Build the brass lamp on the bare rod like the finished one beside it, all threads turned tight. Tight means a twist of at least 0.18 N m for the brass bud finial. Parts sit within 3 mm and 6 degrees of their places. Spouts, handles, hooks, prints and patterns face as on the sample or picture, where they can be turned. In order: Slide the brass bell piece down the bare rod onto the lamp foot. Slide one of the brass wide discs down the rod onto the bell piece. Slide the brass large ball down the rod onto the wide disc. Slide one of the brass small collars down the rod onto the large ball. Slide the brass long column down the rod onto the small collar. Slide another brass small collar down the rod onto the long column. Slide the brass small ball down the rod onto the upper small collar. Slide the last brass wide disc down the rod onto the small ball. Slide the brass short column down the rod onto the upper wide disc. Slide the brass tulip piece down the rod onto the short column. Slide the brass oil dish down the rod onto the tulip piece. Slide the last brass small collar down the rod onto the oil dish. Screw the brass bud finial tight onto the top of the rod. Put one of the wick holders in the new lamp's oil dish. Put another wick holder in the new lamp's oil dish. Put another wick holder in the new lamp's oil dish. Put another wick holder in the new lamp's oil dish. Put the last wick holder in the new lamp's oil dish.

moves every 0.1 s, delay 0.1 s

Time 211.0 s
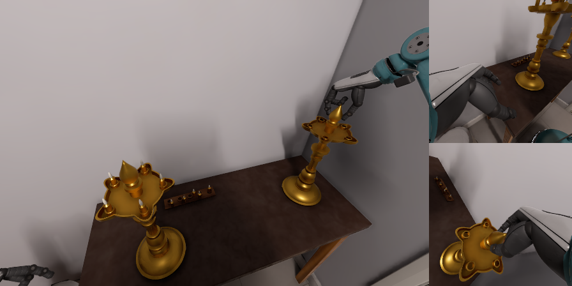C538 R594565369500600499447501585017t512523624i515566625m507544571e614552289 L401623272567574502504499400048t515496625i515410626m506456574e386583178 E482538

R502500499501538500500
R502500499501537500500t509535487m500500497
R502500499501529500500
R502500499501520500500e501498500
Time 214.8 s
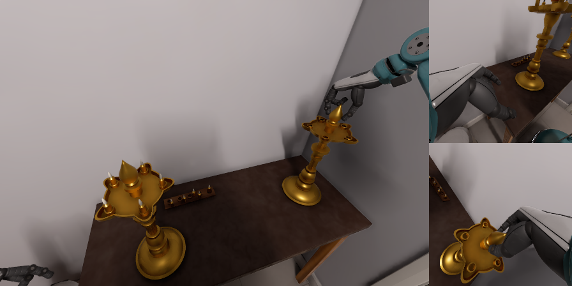C538 R594564369500600500441500581021t515519624i515567626m506544575e613552291 L401622272567574502504499400048t515496625i515410626m506456574e386582178 E482538

Rt502523495i503480493m500500497
R501500499500501500500t504535489i506469486
R500500499500503500500t503531490i505471488m500500497
R500500499500510500500t503527492i505474490m500500497
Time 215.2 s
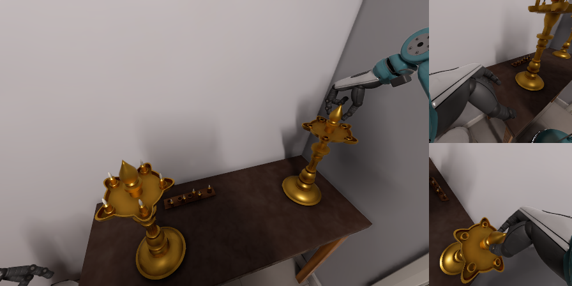C538 R594564369500600500443500582017t514523624i515566626m506544572e613552290 L401622272567574502504499400048t515496625i515410626m506456574e386582178 E482538

R500500499500517500500t504530490i506471488m500500497
R500500499500520500500t505533488i505468485m500500497
R501500500500520499500t507533488m500500497
R501500500500520499500t509534488
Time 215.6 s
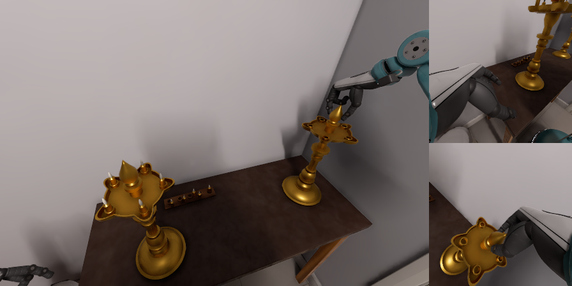C538 R594564369500600499466501594017t510523624i516565625m506545569e616552287 L401622272567574502504499400048t515496625i515410626m506456574e386582178 E482538

R501500499501519500500t511534488m500500497
R501500499501514500500m500500497
R502500499501510499500
R502500499500508499500t515534488i503470486m500500497
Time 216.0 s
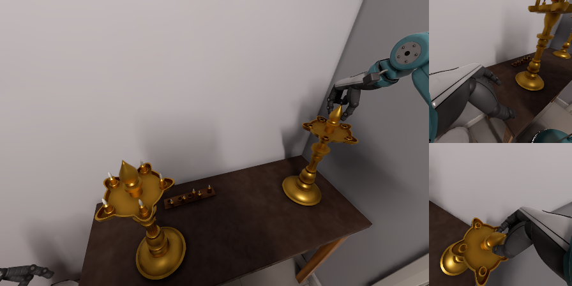C538 R594565369500600500485500599016t507523624i518564625m506545566e616552286 L401622272567574502504499400048t515496625i515410626m506456574e386582178 E482538

R500500500500498500500
Rt516534487m500500498
hold
Rt517534487m500500499
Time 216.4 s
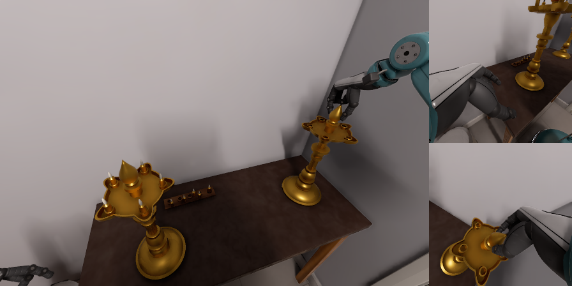C538 R594565370500600500483500598017t508523624i517565625m506545563e616552286 L401622272567574502504499400048t515496625i515410626m506456574e386582178 E482538

hold
Rt513525493i502478492
R500499499t503508499i500493498
Rt500499500i500501500
Rt500499500i500501500
R501499500t500498500i500501500
R501499500500501500500t500498500i500501500
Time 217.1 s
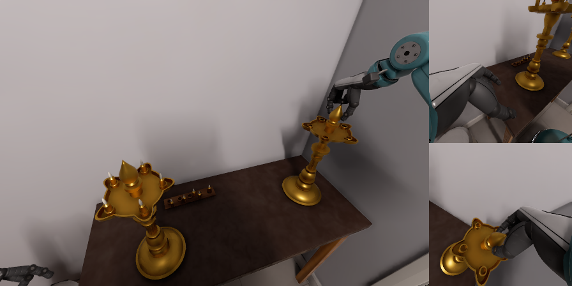C538 R594564369500600500483500599020t508521624i517568626m506545563e616552286 L401622272567574502504499400048t515496625i515410626m506456574e386582178 E482538

R500500500t502495500i500506500m500499503
Rt505496501i499508500m500499506
Rt506498501i499506500m500498507
Ri499502500m500498505
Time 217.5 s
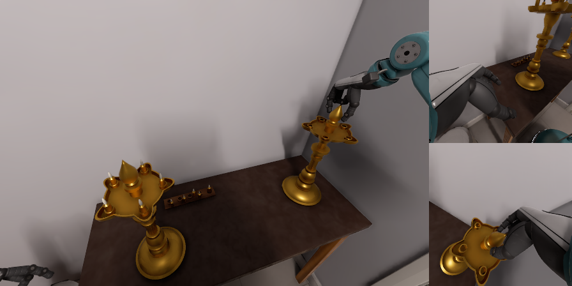C538 R594564369500600500484500599027t512517624i516575626m506544568e616552286 L401622272567574502504499400048t515496625i515410626m506456574e386582178 E482538

Rt503501500i499500500m500499505
R499501501t502501500m500500505
Rt501501500m500501505
Rm500501505
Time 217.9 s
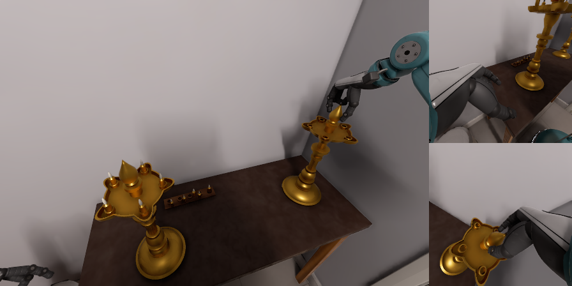C538 R594564370500600500484500599026t515518624i515575626m506543573e616552286 L401622272567574502504499400048t515496625i515410626m506456574e386582178 E482538

Rm500502504
hold
R500498500t501497500i500503500
R500493500
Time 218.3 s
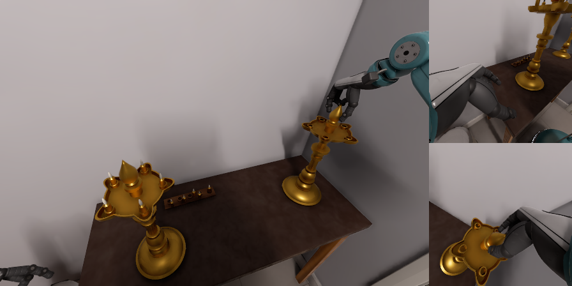C538 R594564370500600500484500599027t515518624i515576626m506545577e616552286 L401622272567574502504499400048t515496625i515410626m506456574e386582178 E482538

R500485500t500498500m500500499
R500477500m500500498
R494476497500497499500m500499498
R484482493500493498500
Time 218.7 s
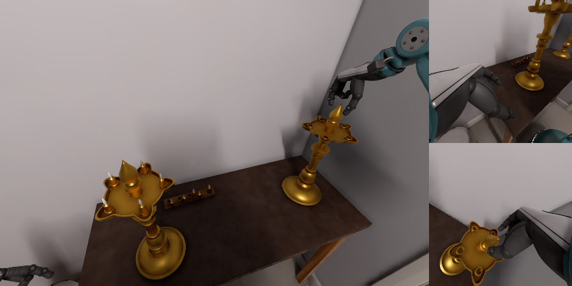C538 R593556369500600500482500598030t515516624i515578626m506544575e614550290 L401622272567574502504499400048t515496625i515410626m506456574e386582178 E482538

R470496491501492499500m500499499
R460513493501494500500
R456525495500496500500
R455530496499498501500
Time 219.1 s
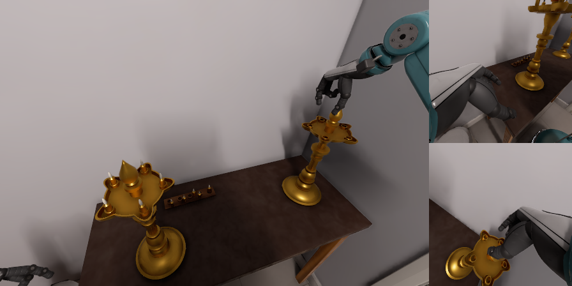C538 R578559366502600501473500596030t515516624i515578626m506544575e612553291 L401622272567574502504499400048t515496625i515410626m506456574e386582178 E482538

R456532496499499502500
R457533496
R458534496
R458534497500500502500
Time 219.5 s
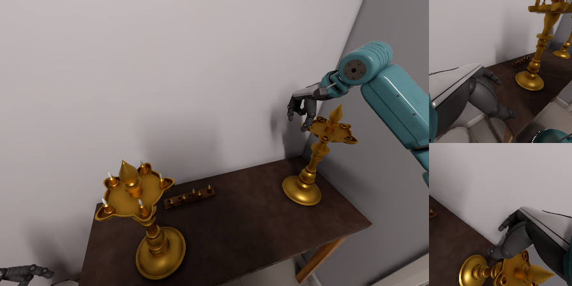C538 R559573365500600500473500596030t515516624i515578626m506543575e607561293 L401622272567574502504499400048t515496625i515410626m506456574e386582178 E482538

R459534497
R459535497499500501500
R459536496499500501500
R459535497
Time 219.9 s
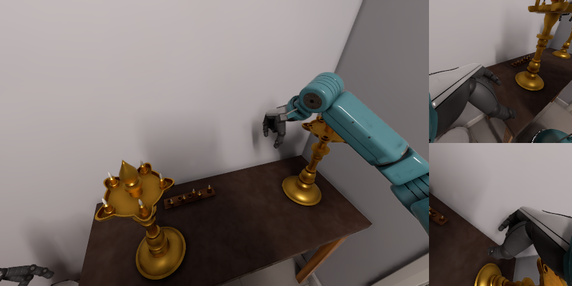C538 R542588363498600499473500596030t515516624i515578626m506543575e599570296 L401622272567574502504499400048t515496625i515410626m506456574e386582178 E482538

R460535497500501501500
R460535496
R459535496500501501500
R459536497
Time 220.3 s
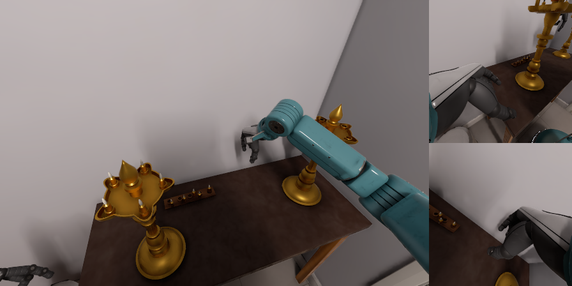C538 R524603362497600499474500597030t515516624i515578626m506543575e588579298 L401622272567574502504499400048t515496625i515410626m506456574e386582178 E482538

R460536497500501500500
R460535498501502500500
R460535498
R459536498500501500500
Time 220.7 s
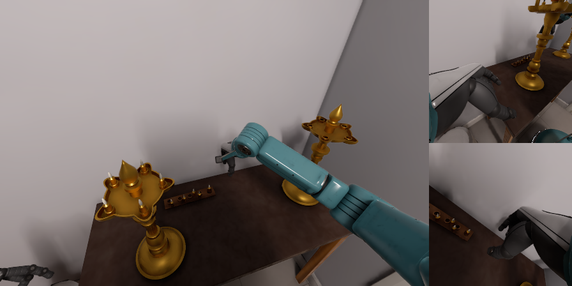C538 R507618361497600499476500597030t515516624i515578626m506543575e574587298 L401622272567574502504499400048t515496625i515410626m506456574e386582178 E482538

R459536498500501499500e464510500
R459535499501502499500e463507499
R462532500501502499500
R466529499501502499500
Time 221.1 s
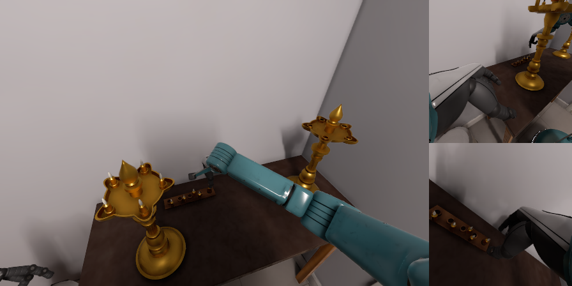C538 R490633361499600499478501598030t515516624i515578626m506543575e558590298 L401622272567574502504499400048t515496625i515410626m506456574e386582178 E482538

R473524500501501499500
R481517500
R489509500
R496503500
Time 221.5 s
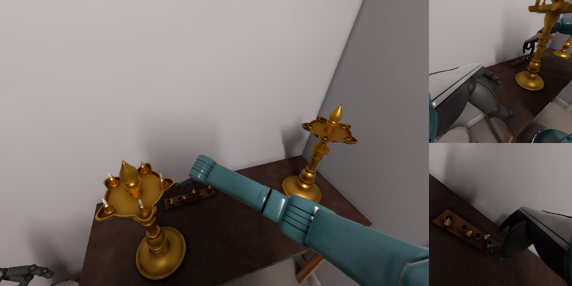C538 R482641361500600500479500598030t515516624i515578626m506543575e548591296 L401622272567574502504499400048t515496625i515410626m506456574e386582178 E482538

R499500501500501500500
hold
R500500500500500500500
Rt500501500i500499500
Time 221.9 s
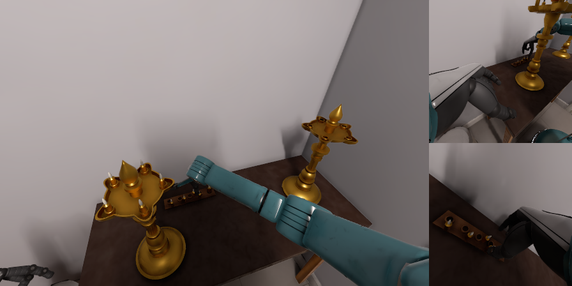C538 R481641361500600500480500598030t515516624i515578626m506543575e548591296 L401622272567574502504499400048t515496625i515410626m506456574e386582178 E482538

R499504500t500505500i500495500
R496509502
R495512502t500505500i500495500
R495512502t500504500i500495500
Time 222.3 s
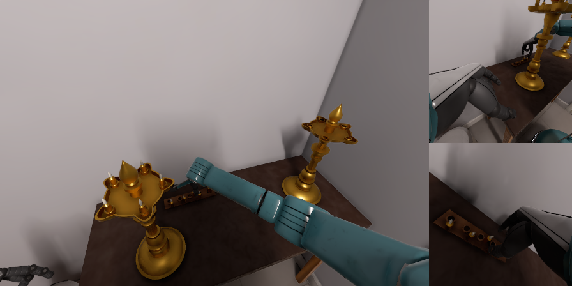C538 R480644362500600500480500598023t515520625i516573626m506543574e546591296 L401622272567574502504499400048t515496625i515410626m506456574e386582178 E482538

R496511501t500504500i500495500
R498510501t500504500i500494500
R499509500t500505500i500494500
R499508500500499500500t500505500i500494500
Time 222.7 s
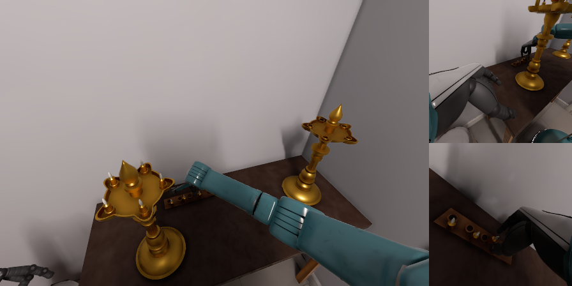C538 R479649362500600500480500598015t515525625i516567626m506543574e543591295 L401622272567574502504499400048t515496625i515410626m506456574e386582178 E482538

R499506500t500505500i500494500
R499505500t500505500i500494500
R500504500t500505500i500494500
Rt500505500i501494500
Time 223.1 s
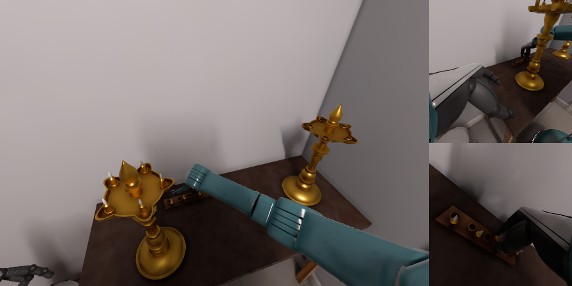C538 R479651362500600500479500598005t516531625i516559626m506543574e542591295 L401622272567574502504499400048t515496625i515410626m506456574e386582178 E482538

R500501500t500505500i501494500
Rt499501499i500497499
Rt500505498i501494497m500500499
Rt501509497i502490496m500500497
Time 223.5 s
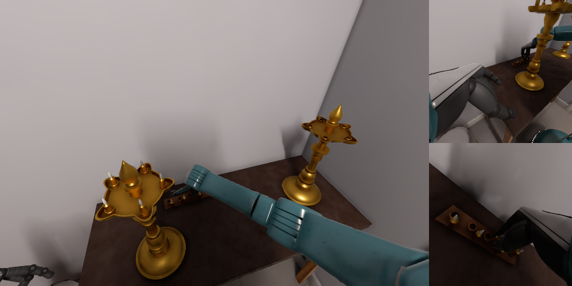C538 R479651362500600500479500598002t515532624i516556626m506543574e542591295 L401622272567574502504499400048t515496625i515410626m506456574e386582178 E482538

Rt502512496i502490496
Rt501511497m500500497
Rm500500497
Rm500500497
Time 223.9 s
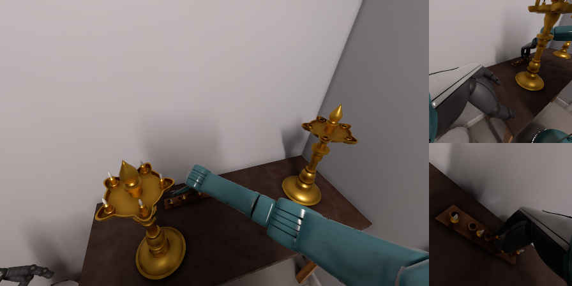C538 R479651362500600500479500598001t515533624i517556625m506544570e542591295 L401622272567574502504499400048t515496625i515410626m506456574e386582178 E482538

Rt502510497m500500497
hold
Rm500500497
hold
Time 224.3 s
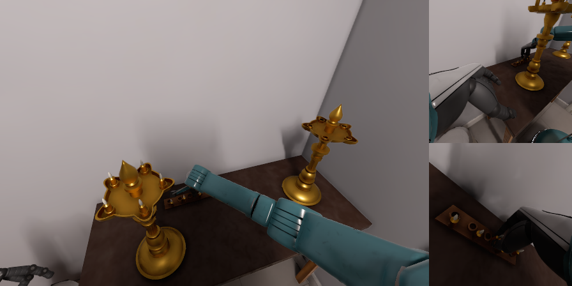C538 R479651362500600500479500598001t515533624i517556625m506544567e542591295 L401622272567574502504499400048t515496625i515410626m506456574e386582178 E482538

Rm500500497
R500496500
R500491500m500501498
R499486502
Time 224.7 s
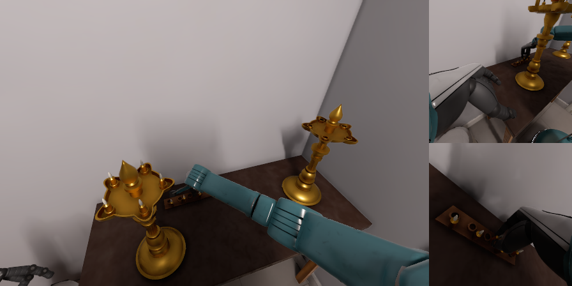C538 R478650362500600500479500598001t515533624i517556625m506544564e543591295 L401622272567574502504499400048t515496625i515410626m506456574e386582178 E482538

R498482505500501500500
R497475509
R499467511500502500500
R505459513e506486514
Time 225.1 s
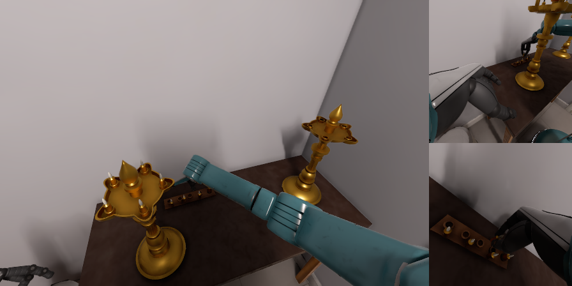C538 R478639365500600500480500598002t515533624i517556625m506545564e542588298 L401622272567574502504499400048t515496625i515410626m506456574e386582178 E482538

R513455513t503510497m500500499e513485515
R520454512500501500500e518486514
R525455511
R530458509
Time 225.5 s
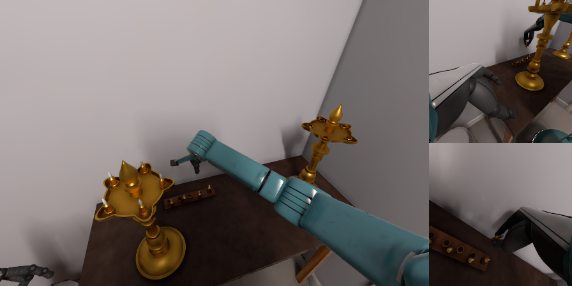C538 R485620371500600500482499598002t516533624i517556625m506545563e549582304 L401622272567574502504499400048t515496625i515410626m506456574e386582178 E482538

R533460508
R535462507
R536462507
R537464506500499500500
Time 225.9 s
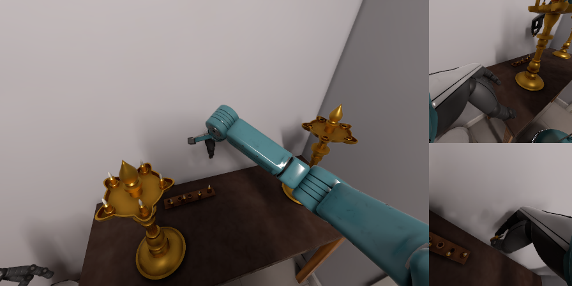C538 R500603374500600501482499598002t516533624i517556625m506545563e560577307 L401622272567574502504499400048t515496625i515410626m506456574e386582178 E482538

R539465505
R540466505499499499500
R541467504
R542468504500499500500
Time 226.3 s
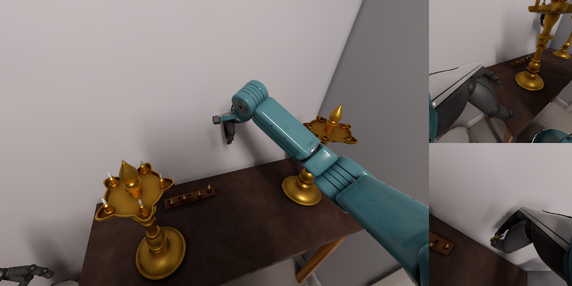C538 R517589375500600500480500598002t516533624i517556625m506545563e572572308 L401622272567574502504499400048t515496625i515410626m506456574e386582178 E482538

R543469504
R543470503e528483499
R544472502
R546474502
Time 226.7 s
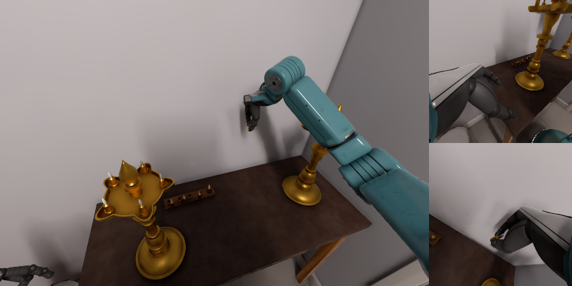C538 R536576376500600501480499598002t516533624i517556625m506545563e584565307 L401622272567574502504499400048t515496625i515410626m506456574e386582178 E482538

R546475502
R548478501
R549482500
R551488500
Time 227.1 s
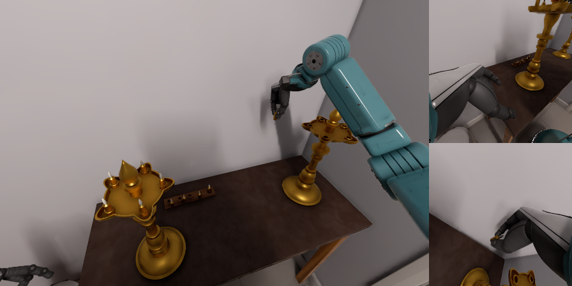C538 R556566377500600501480499598002t516533624i517556625m506545563e594560304 L401622272567574502504499400048t515496625i515410626m506456574e386582178 E482538

R551494499499501499500
R547502497499502499500
R539510496500502500500
R528512497500502500500
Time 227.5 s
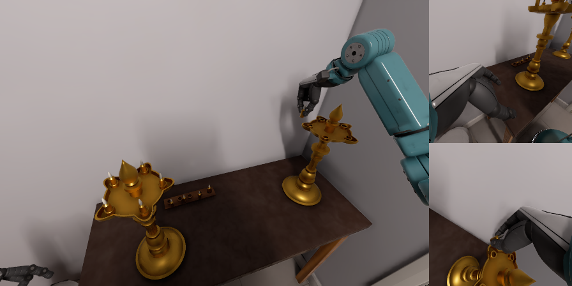C538 R576566375500600500482500598002t516533624i517556625m506545563e604558297 L401622272567574502504499400048t515496625i515410626m506456574e386582178 E482538

R518511498500502500500
R509508499
hold
hold
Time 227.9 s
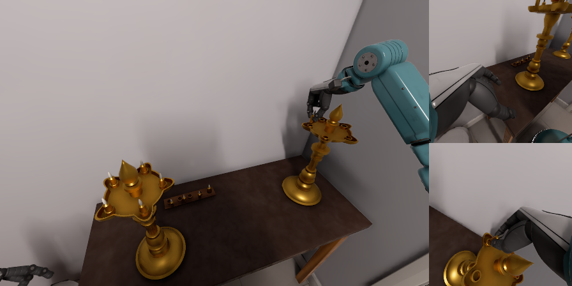C538 R581570375500600500483500599002t516533624i517556625m506545563e607559294 L401622272567574502504499400048t515496625i515410626m506456574e386582178 E482538

R500500500
R500502500
R500504499
R500506499
R501506500
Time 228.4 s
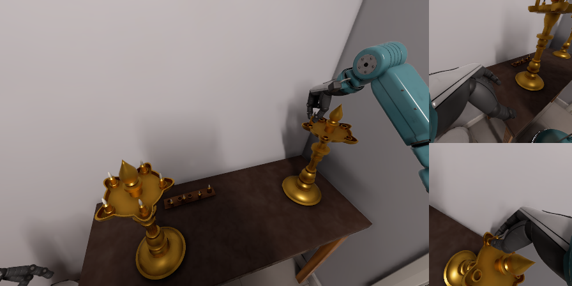C538 R581571375500600500483500599002t516533624i517556625m506545563e608560293 L401622272567574502504499400048t515496625i515410626m506456574e386582178 E482538

R501505500
R500506500
R500506500
R500505500
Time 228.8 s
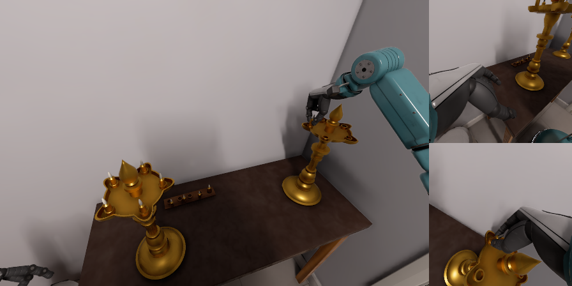C538 R581574375500600500483500599002t516533624i517556625m506545563e608561292 L401622272567574502504499400048t515496625i515410626m506456574e386582178 E482538

R500503500t503511497
hold
hold
Rt502508498i501493498
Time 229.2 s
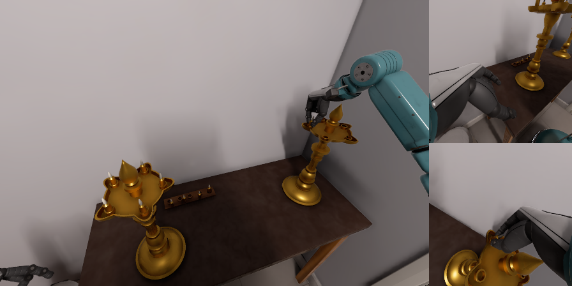C538 R581575375500600500483500599002t517534624i517556625m506545563e608561292 L401622272567574502504499400048t515496625i515410626m506456574e386582178 E482538

Rt500503499i500497499
Rt499499500i500500499
Rt499498500i500501500
Rt499498500i500501500
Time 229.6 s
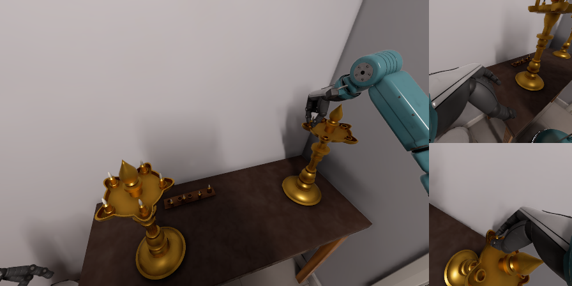C538 R581575375500600500483500599004t517532624i517558625m506545563e608561292 L401622272567574502504499400048t515496625i515410626m506456574e386582178 E482538

Rt500498500i500502500
Rt500496500i500506500m500500501
Rt499491500i499512500m500499505
Rt499494500m500499504
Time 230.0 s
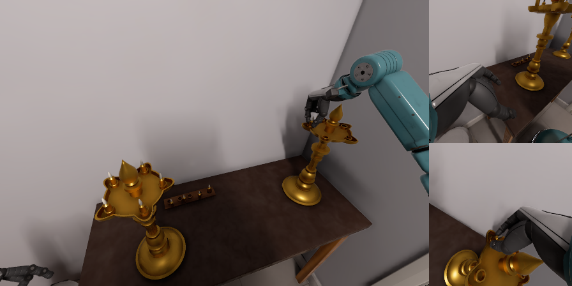C538 R581575375500600500483500599012t516527624i517564625m506544564e608561292 L401622272567574502504499400048t515496625i515410626m506456574e386582178 E482538

Rt499496500m500499507
Ri499502500m500500506
Rm500500506
Rm500500502
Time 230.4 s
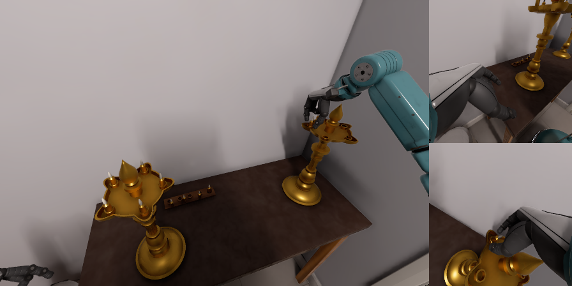C538 R581575375500600500483500599018t516523624i515570625m506543572e608561292 L401622272567574502504499400048t515496625i515410626m506456574e386582178 E482538

Rm500500502
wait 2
R500499500
R500498500
R500496500
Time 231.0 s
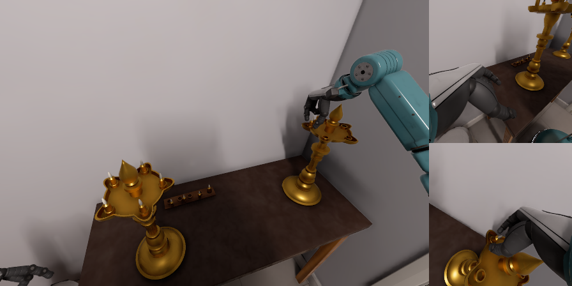C538 R581574375500600500483500599018t516523624i515570625m506543574e608561292 L401622272567574502504499400048t515496625i515410626m506456574e386582178 E482538

R500490500
R499484500
R489482496500497499500
R478486492500494499500
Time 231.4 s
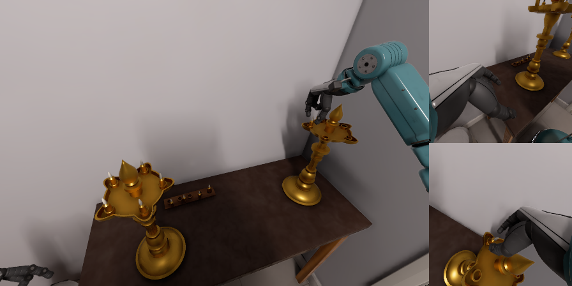C538 R579568374500600500482500598018t516523624i515570625m506543574e607559294 L401622272567574502504499400048t515496625i515410626m506456574e386582178 E482538

R465501492501494499500
R456517493500496500500
R453529495500497501500
R455533496500497501500
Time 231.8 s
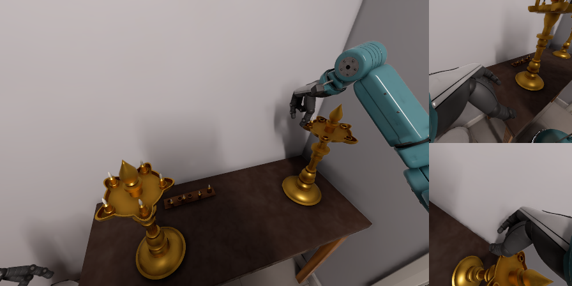C538 R562573371501600501475500597018t516523624i515570625m506543574e602564297 L401622272567574502504499400048t515496625i515410626m506456574e386582178 E482538

R457536495
R458537495500498501500
R459538495500498501500
R460539496
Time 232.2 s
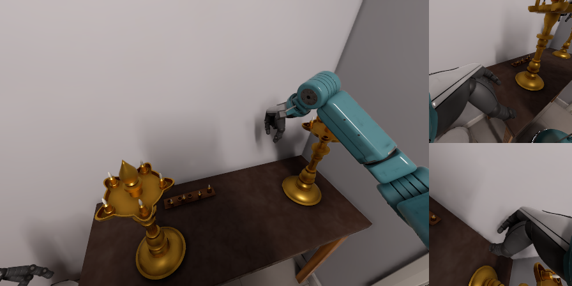C538 R544589369500600500472500596018t516523624i515570625m506543574e595573297 L401622272567574502504499400048t515496625i515410626m506456574e386582178 E482538

R460539496499499501500
R460540496
R461541496500499500500
R462541496
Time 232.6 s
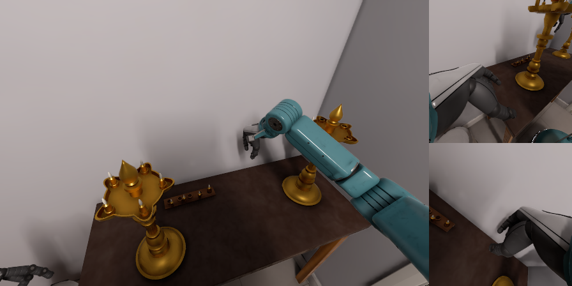C538 R527606368499600499471500596018t516523624i515570625m506543574e585581297 L401622272567574502504499400048t515496625i515410626m506456574e386582178 E482538

R463541496
R463541496
R463542497501499500500
R464542498
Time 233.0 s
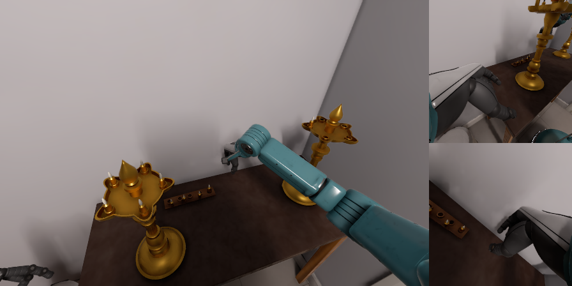C538 R511624367500600500470500595018t516523624i515570625m506543574e573589296 L401622272567574502504499400048t515496625i515410626m506456574e386582178 E482538

R467539498
R471534499e475506498
R479526500
R486517501
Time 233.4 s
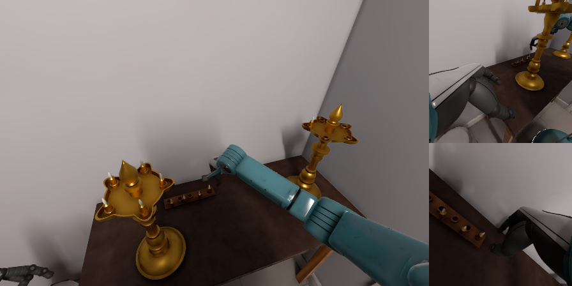C538 R499639366500600500470500595018t516523624i515570625m506543574e562592295 L401622272567574502504499400048t515496625i515410626m506456574e386582178 E482538

R493509500
R497503500
hold
hold
R496510501t500502500i500498500
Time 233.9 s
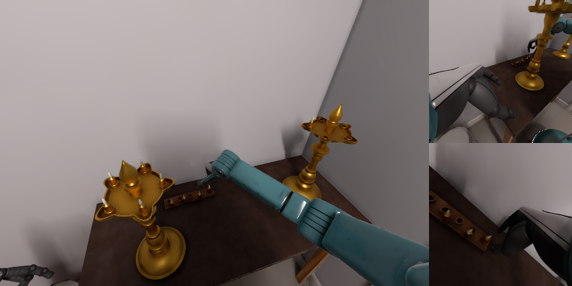C538 R497641366500600500470500595018t516523624i515570625m506543574e560593295 L401622272567574502504499400048t515496625i515410626m506456574e386582178 E482538

R493520502t500505500i500495500
R493522502
R496518501t500505500i500495500
R498512500t499504500i500495500
